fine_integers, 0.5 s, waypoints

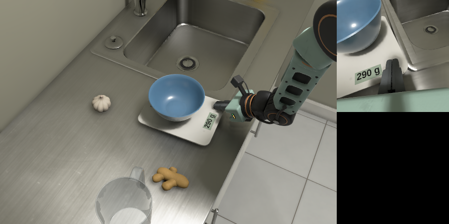R 655 200 18, 65 50 -58, 61 -79 0, 0. Camera 39 526 875, 58 -18 -79, -29 -96 0
65519,20031,1769,-24161,-8249,-12529,0

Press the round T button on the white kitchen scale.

65477,20064,3968,-24177,-8234,-12519,0
